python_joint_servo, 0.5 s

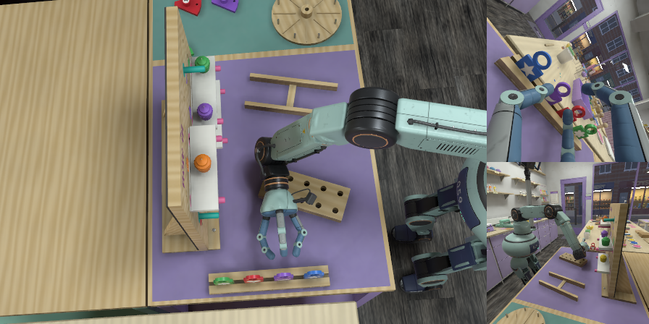R joints 14 75 70 -105 -94 89, 538 101 88, -2 100 -10, 87 6 49, 50, tips 0 -33 146, 28 16 147, -29 17 147. Torso joints 302. Base. Camera 573 342 1368, 3 -35 -94, -100 6 -6
arm.servo_j([0.250, 1.302, 1.224, -1.840, -1.640, 1.551])
arm.gripper.move(0.050)
arm.move_thumb(0.000, -0.033, 0.146)
arm.move_index(0.028, 0.016, 0.147)
arm.move_middle(-0.029, 0.017, 0.147)
torso.move(0.302)
base.move(0.000, 0.000, 0.000)

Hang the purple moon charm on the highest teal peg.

arm.servo_j([0.230, 1.308, 1.228, -1.821, -1.624, 1.545])
arm.move_thumb(0.000, -0.033, 0.147)
arm.move_index(0.029, 0.016, 0.147)
